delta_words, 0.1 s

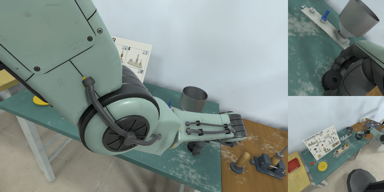R 269 524 426, 0 100 0, 24 0 97, 50, tips 20 21 149, 31 89 150, 8 89 150, -13 49 80. Camera 545, 7 58 81, 99 -11 0

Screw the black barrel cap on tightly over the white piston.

R right 0 close 16t500501500i500496500m500496500r500500499
